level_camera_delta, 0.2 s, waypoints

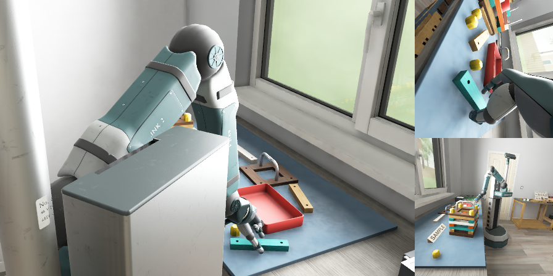R 160 681 952, 52 85 -5, 13 -2 99, 31, tips 17 14 124, 15 76 125, 6 43 74. Base. Camera 714, 1 38 92, 100 -3 0

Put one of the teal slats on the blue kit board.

R500465500500500500497t499504500i500500500m500500500 B500500500
